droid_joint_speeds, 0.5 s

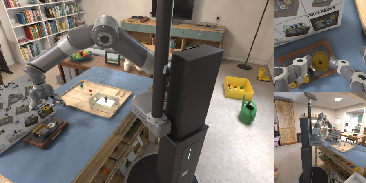R joints -78 44 -24 82 -6 55 120, 419 577 939, 23 5 -97, 21 -98 0, 31, tips 0 -28 176, 30 94 177, 0 26 178, -30 95 176. Torso joints 746. Base. Camera -539 561 1566, 72 -45 -54, -53 -85 0

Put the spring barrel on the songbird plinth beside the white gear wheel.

[0.01, 0.04, 0.01, -0.02, 0.01, 0.00, -0.01, 0.90, 0.000, 0.000, 0.000, 0.000, 0.000, 0.000, 0.000, 0.000, 0.000, 0.000, 0.000, 0.000, 0.000, 0.000, 0.000, 0.000]
